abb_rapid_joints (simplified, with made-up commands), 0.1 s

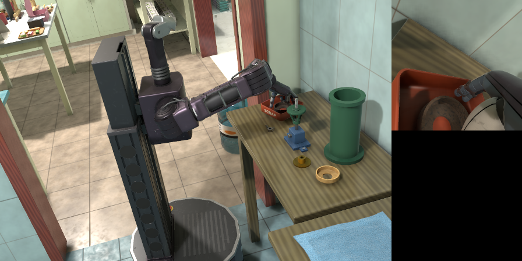R joints 107 -2 -108 91 71 -80 107, 506 118 29, 0 0 -100, 98 -18 0, 81, tips 12 -9 104, 20 86 105, 5 88 106, -8 34 54, -18 33 48. Torso joints 444. Base. Camera 205 -1309 856, -4 85 -53, 99 -4 -15
MoveAbsJ [107.3,-1.7,-108.0,90.9,70.5,-80.2,106.7], v10, fine, tool0;
g_MoveTo 80.6;
Set_thumb [12.4,-8.7,103.6];
Set_index [20.1,85.9,105.4];
Set_middle [5.0,88.2,105.5];
Set_ring [-8.0,33.7,54.0];
Set_little [-18.3,33.0,47.5];
Set_torso [444.3];
Set_base [0.0,0.0,0.0];

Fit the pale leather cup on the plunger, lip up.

MoveAbsJ [113.2,-1.0,-108.2,90.9,76.3,-79.1,104.4], v300, fine, tool0;
Set_thumb [12.6,-9.3,103.7];
Set_index [20.2,87.8,104.7];
Set_middle [4.9,88.9,105.4];
Set_ring [-8.0,33.7,55.7];
Set_little [-17.2,33.0,50.5];
